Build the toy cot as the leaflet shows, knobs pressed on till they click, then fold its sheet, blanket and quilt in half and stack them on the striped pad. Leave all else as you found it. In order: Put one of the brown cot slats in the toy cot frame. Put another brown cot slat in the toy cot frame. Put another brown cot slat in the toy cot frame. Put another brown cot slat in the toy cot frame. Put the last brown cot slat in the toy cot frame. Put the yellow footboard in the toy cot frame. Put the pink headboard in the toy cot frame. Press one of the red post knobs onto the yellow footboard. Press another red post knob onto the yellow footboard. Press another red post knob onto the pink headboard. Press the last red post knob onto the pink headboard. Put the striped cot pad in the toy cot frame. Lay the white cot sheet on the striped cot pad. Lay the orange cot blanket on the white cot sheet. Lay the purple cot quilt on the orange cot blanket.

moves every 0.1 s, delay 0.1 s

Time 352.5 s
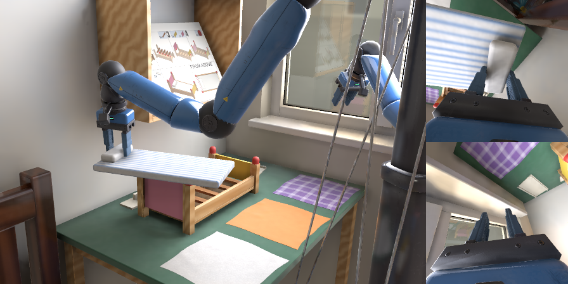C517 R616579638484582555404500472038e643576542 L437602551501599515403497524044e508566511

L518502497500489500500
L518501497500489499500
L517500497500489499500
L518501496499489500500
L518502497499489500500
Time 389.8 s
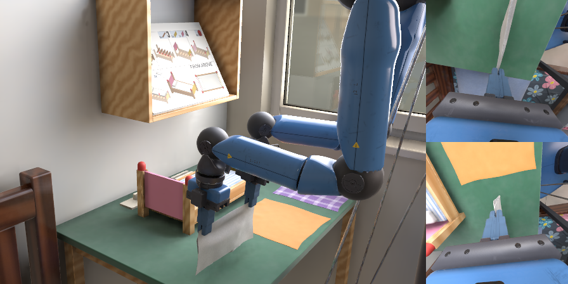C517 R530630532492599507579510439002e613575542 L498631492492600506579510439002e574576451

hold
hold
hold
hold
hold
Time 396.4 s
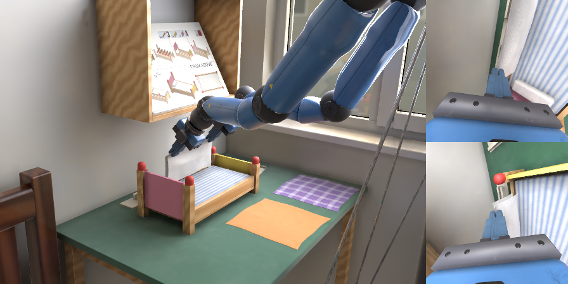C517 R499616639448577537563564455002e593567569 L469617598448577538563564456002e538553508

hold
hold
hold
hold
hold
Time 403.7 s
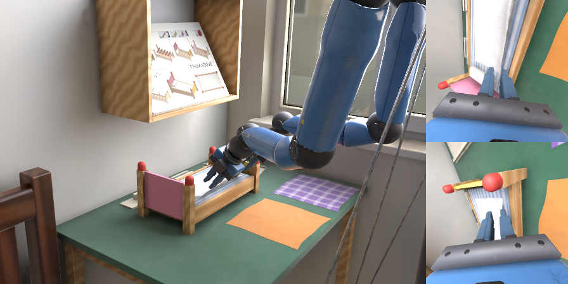C517 R530634617450579536564562454017e623576548 L500634576451579536564561453017e557572481

R509498494498500497500 L509498495498500498500
R514498491497500496500 L514498492497500497500
R518498489496500495500 L517497489497500495500
R522497486495501494500 L522497486495500494500
R525497484495501492500 L525497484494500493500
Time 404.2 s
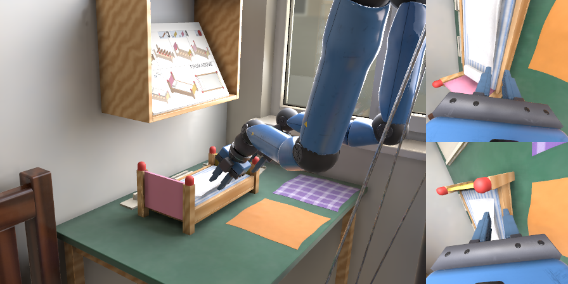C517 R540632611458586530569552449050e627576544 L510632570458586530569552449048e560573477

R526498484494500492500 L525498484494500492500
R526500484494500492500 L525501484494500492500
R525503485494500492500 L525503485494500492500
R525505485493500492500 L525505485493500491500
R524506485493501491500 L524506486493501491500
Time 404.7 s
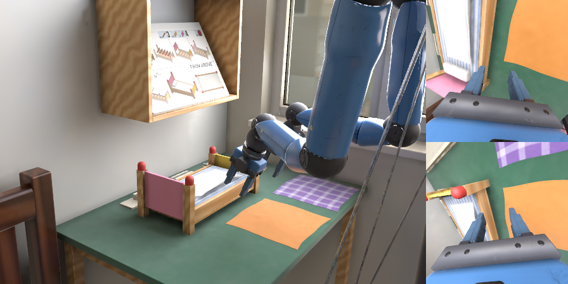C517 R553633603471593521575536445052e632576540 L523633562471593521575536445052e562574473

R524508485494501491500 L524507486494501492500
R524508485494500492500 L524508486493500492500
R525507485493500492500 L524508486493500492500
R523509486493501492500 L522509486494501492500
R521511487494501492500 L520511487494501492500
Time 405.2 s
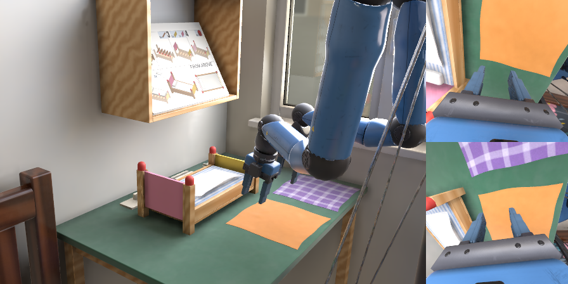C517 R567638596487599510579517441052e635576537 L537638555486599510579517441052e563575471

R516514490495500492500 L515515490494500492500
R510517494495500493500 L510517494495500493500
R506517496496500495500 L506517496496500495500
R504515497497500496500 L503515498497500496500
R502512498498500497500 L502511499498500497500
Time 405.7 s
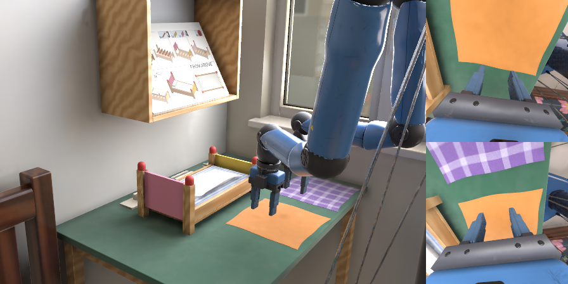C517 R573647592499600502580502440052e633576539 L542647552498600501580502440052e562574474

R501508499498500498500 L502507498499500498500
R501503499 L502503498499500499500
hold
L500500500
hold
hold
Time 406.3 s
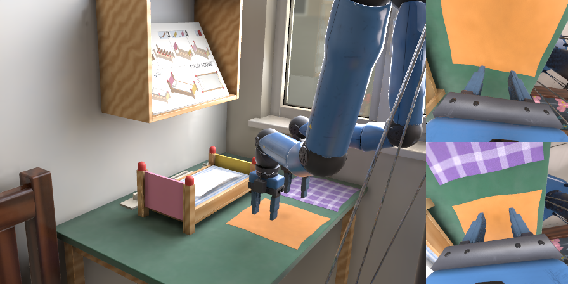C517 R573649592500600500580500440052e632576540 L543649551500600500580500440052e562574475

R500500500
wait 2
R500502500 L500502501
R500505501 L500505501
R500508502 L501508501
R501511502 L501510502
R501514502 L501513502
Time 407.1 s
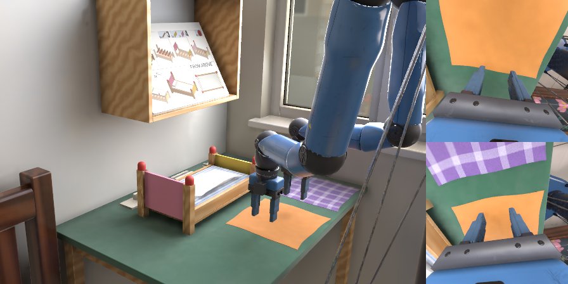C517 R573652592500600500580500440052e631576540 L543652552500600500580500440052e562573477

R500515502 L501516502500499500500
R500515501 L501515501
R501513500 L500513500
R501511500 L500511500
R500508500 L500509500
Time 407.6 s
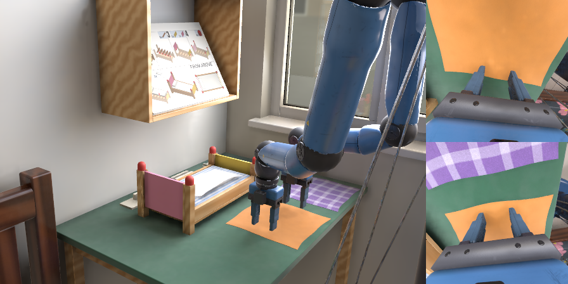C517 R574660593500600500580500440052e630576542 L543660552500600499580500440052e561572480

R500506500 L500506500
R499504500 L500504500
R500502500
hold
R500500500
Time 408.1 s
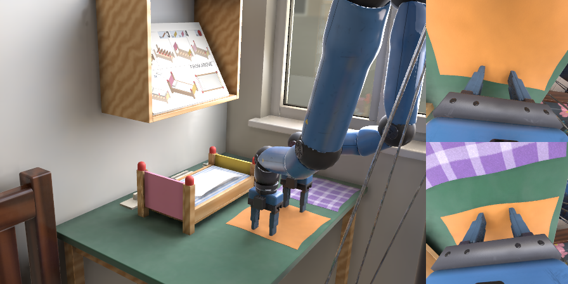C517 R573662593500600500580500440052e629576542 L543662552500600500580500440052e561572481

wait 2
R500500500 L500501500
R500501500 L500502500
R500502500 L500503500
R500503500 L500503500
L500503499
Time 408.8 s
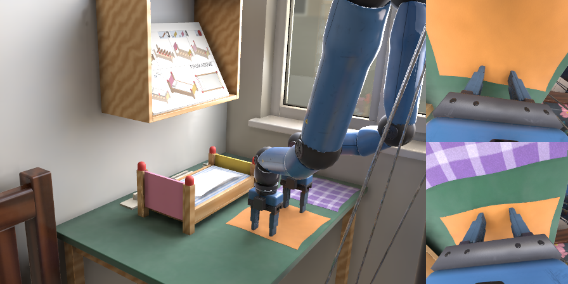C517 R573663593500600500580500440052e629576543 L543663552500600500580500440052e561572482

R500502500 L500504499
R500503500
L500503499
hold
hold
R500502500500500500497 L500503499500500500497
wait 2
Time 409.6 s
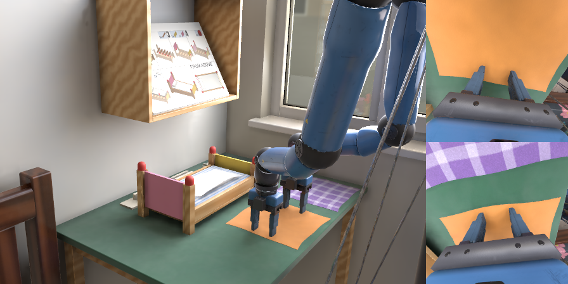C517 R573663593500600501580500440052e629576543 L543663552500600500580500440052e561572482

hold
R500503500500499500497 L500503499500500500497
hold
R500502500499500500497 L500503499500500500497
hold
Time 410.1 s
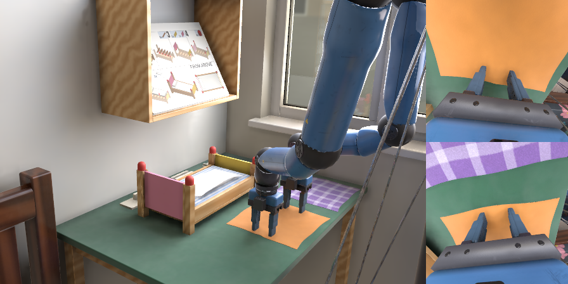C517 R573663593500600500580500440045e628576543 L543663552500600500580500440045e561572482

R500502500500500500497 L500504500500500500497
hold
R501503500500500500497 L500503500500500500497
hold
R500503500500500500497 L500503499500500500497
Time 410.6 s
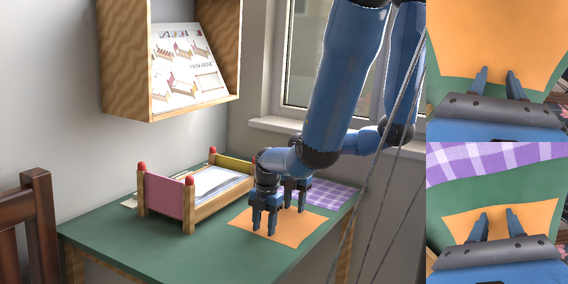C517 R573663593500600501580500440041e629576543 L543663552500600500580500440042e561572482

hold
R500503500499500500497 L500503499500500499497
hold
R501503500500500500497 L499504500500500500497
hold
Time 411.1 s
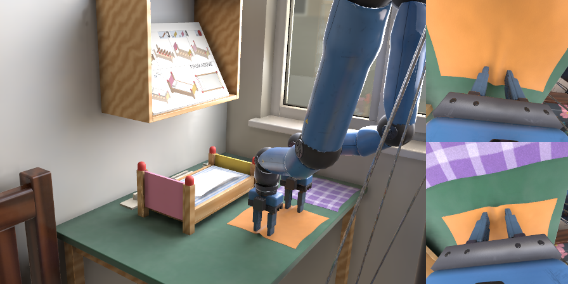C517 R573663593500600500580500440034e628576543 L543663552500600500580500441035e561572482

R501502499500500500497 L500504499500501500497
L500503499
R500503500500500500497 L500503499500500500497
hold
R500503500500500500497 L500504499500500500497
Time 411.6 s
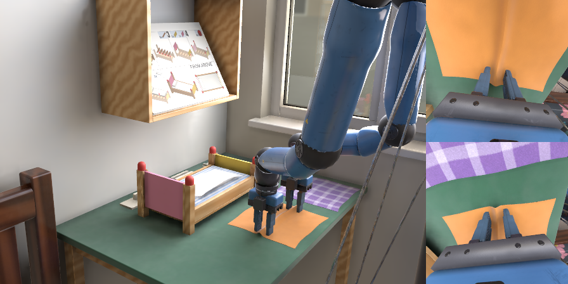C517 R574663593500600501580500440029e629576542 L543663552500600500580500440030e561572482

hold
R499502501499500500497 L500503499500500500497
hold
R500502500500500500497 L499504500500500500497
hold
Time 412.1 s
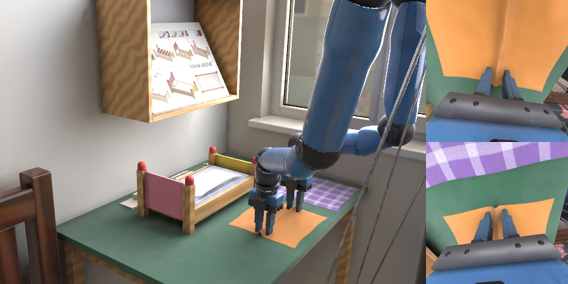C517 R573663593500600500580500440021e629576543 L543663552500600500580500440024e561572482

R500503500500500500497 L499503499500500500497
hold
R500502500500500500497 L500503499500500500497
hold
R500503500500500500497 L500504499500500500497
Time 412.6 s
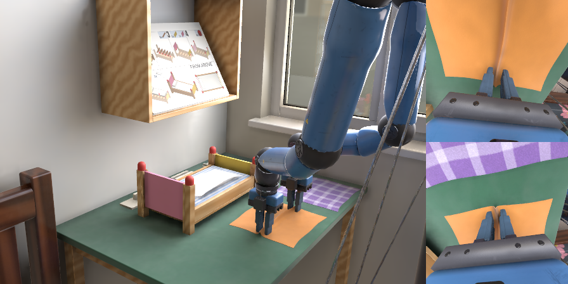C517 R573663593500600501580500440017e629576542 L543663552500600500580500440020e561572482

hold
R500502500499500500497 L499503499500500499497
hold
R500503501500501500497 L499503500500500500497
L500504499
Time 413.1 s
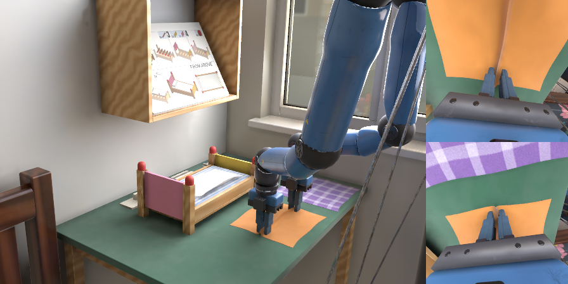C517 R573663593500600500580500440009e629576543 L543663553500600500580500440013e561572482

R500503500500500500497 L500504499500500500497
hold
R500502500500500500497 L500504499500500500497
hold
R500503500 L500503499500500500497
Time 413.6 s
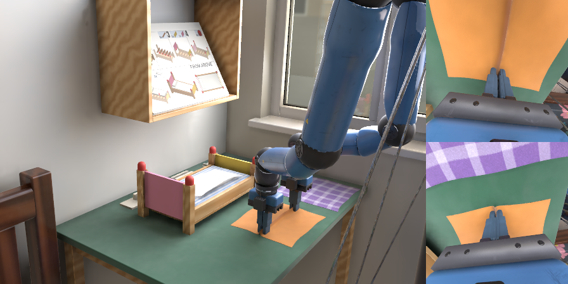C517 R573663593500600501580500440003e629576542 L543663552500600500580500440007e561572482

R500503500500500500508
L500504499
hold
R500502500
hold
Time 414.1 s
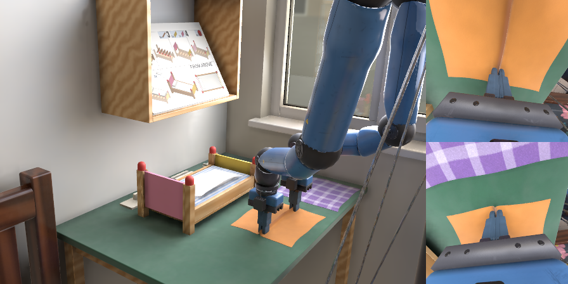C517 R573663593500600501580500440003e629576542 L543663553500600500580501440003e561572482

L500503499
R500503500
hold
L500504499
R500502500
hold
R500503500
hold
L500503499
hold
R500502500
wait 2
R500502500499500500490
hold
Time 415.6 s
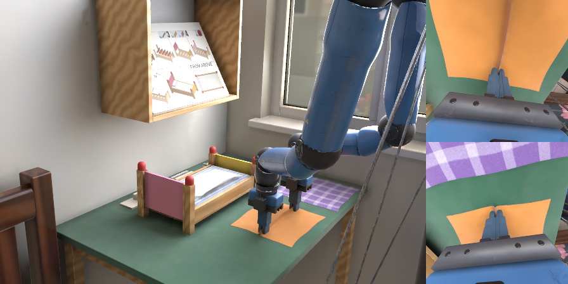C517 R573663593500600500580500440003e629576543 L543663553500600500580501440003e561572481

hold
hold
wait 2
R500499500 L500500499
R500496500 L500497499
R500491500 L500491499
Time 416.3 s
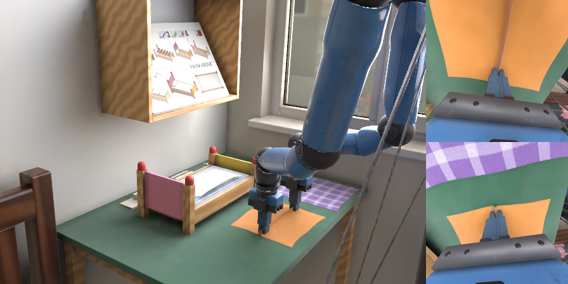C517 R573663593500600500580500440003e629576542 L543663552500600500580500440003e561572481

R500486500 L500486499
R500482500 L500483499
R501480500 L500480499499500500500
R500480500 L499479500
R499480500500500501500 L499480500500500500500
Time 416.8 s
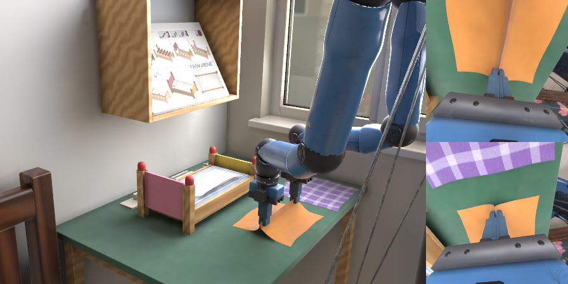C517 R574654593500600500580500440003e631576540 L543654552500600500580500440003e562573477

R499480501501499502500 L499481500501500501500
R499480501501499502500 L498480500501500502500
R499480500502500502500 L498479500502500503500
R498479500503500503500 L498480500502500503500
R497479501503500504500 L497480499503500504500
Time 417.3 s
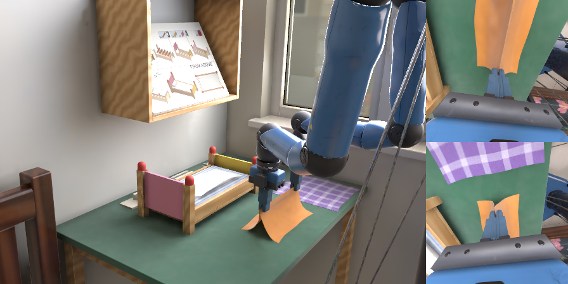C517 R573642593496600502580505441003e634576538 L542642552497600503580504440003e563574473

R497480501503500504500 L496479500503500505500
R496481501504500505500 L496480501503500505500
R495480502504500505500 L495481502504500505500
R494481502504500505500 L493482502504500505500
R492482503504500505500 L492482502504500505500
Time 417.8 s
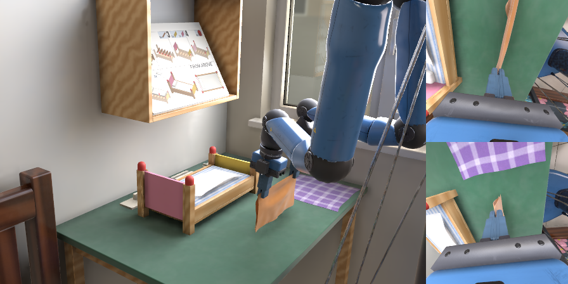C517 R570630594486599510579517442003e637575535 L539630553487599510579517441003e564575469

R490483504504500505500 L491483503504500505500
R489483505504500505500 L490484504503499505500
R488484506504500505500 L487484505503499506500
R486485507505499506500 L486485506504500506500
R485486507505499506500 L485486506504500506500
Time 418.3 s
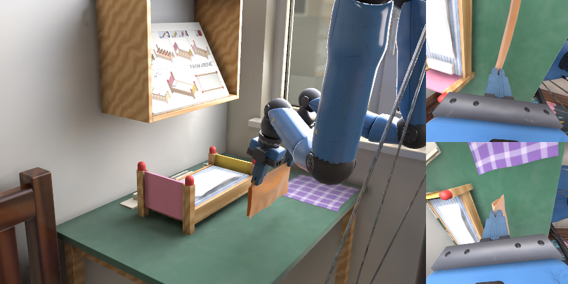C517 R563621596476596517577530444003e638575535 L533621555477596517577529443003e564575468

R485486507504500506500 L485486507504500506500
R484486508504500506500 L484486507505500506500
R484487508504500505500 L484486507505499505500
R484486507505500505500 L484486507504499505500
R485487507505500505500 L485487506503500505500
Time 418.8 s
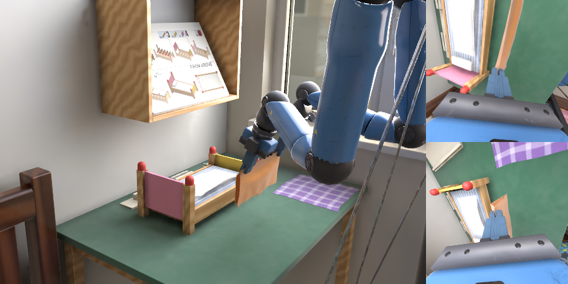C517 R555614600467591523574540446003e636576537 L525614559468592524574540447003e564575469

R491492504 L491492503502500504500
L497498501
R501500500500500501500 L500500500
hold
hold
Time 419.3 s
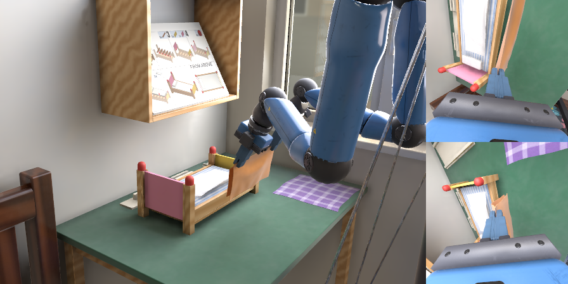C517 R552611601463589526572545448003e635576538 L522611560464589526572545447003e563575469

hold
hold
hold
hold
R497499503 L497500502501500501500
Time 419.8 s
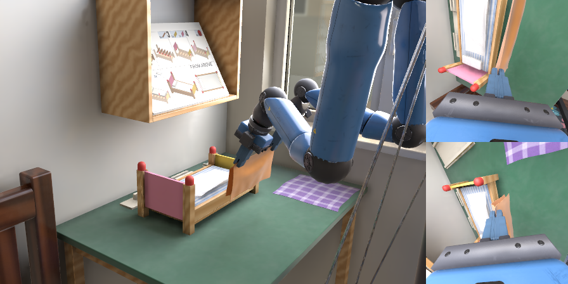C517 R552611601463589526572545448003e635576538 L522611560464589526572545447003e563575469

R492499507501500501500 L492500505
R488500510502500502500 L487500509501500502500
R484500513503500503500 L484500513502500503500
R480500516503500503500 L480499516503500504500
R477500518503500504500 L477499517503500504500
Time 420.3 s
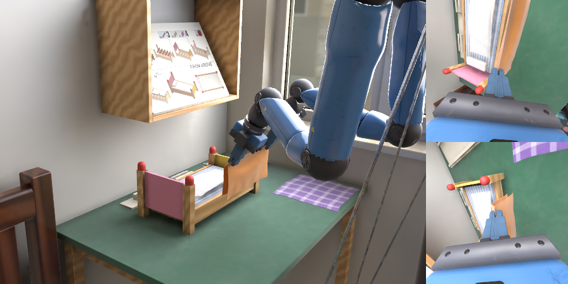C517 R546611606460587528571549449003e630576542 L516612565461587529571549449003e561574473

R476499518503500504500 L476499518503500504500
R476499518504500504500 L476500518503500504500
R476499518504501504500 L476499518504500504500
R477499518504501505500 L476499518504500505500
R477500518503500504500 L476500518503500504500
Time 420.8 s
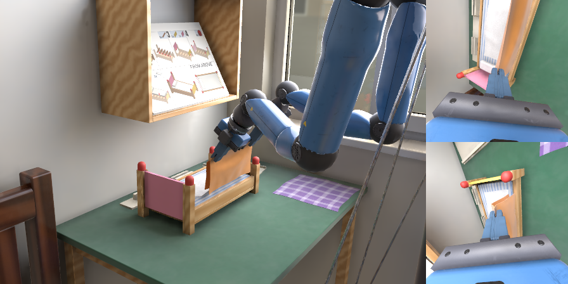C517 R530611617453581534566558452003e621576549 L501612575453582534566558452003e557572481

R477500518503500503500 L477499518503500504500
R477500519503500503500 L477500518503500504500
R477501518502500503500 L476502518502500503500
R477502518502500502500 L476502518502500502500
R477503518502500502500 L477502518
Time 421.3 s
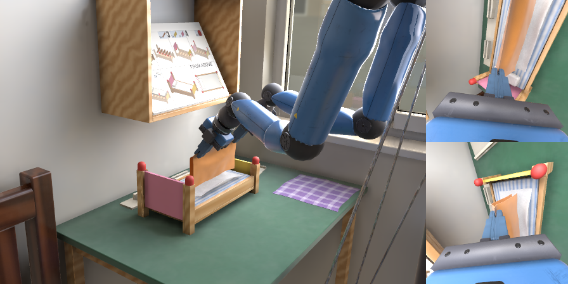C517 R518612626449578537563563454003e610574557 L489612584449578537563563454003e551567490

R477503517 L477503518501500501500
R478504517 L477503517
R480504516 L479503516
R482503514 L482503514
R486502511 L485503511
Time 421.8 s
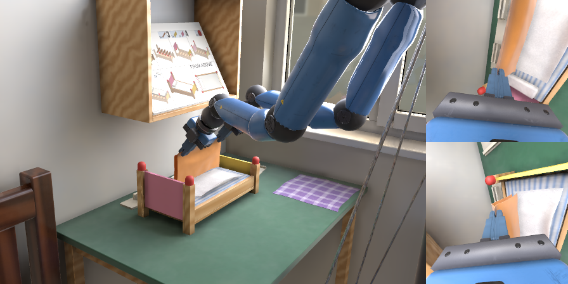C517 R506614635448577538562564455003e599570565 L476614593448577538562564455003e543559501

R489501509 L488502509
R492501506 L492500507
R495501504 L494500504
R497500502 L497500502
hold
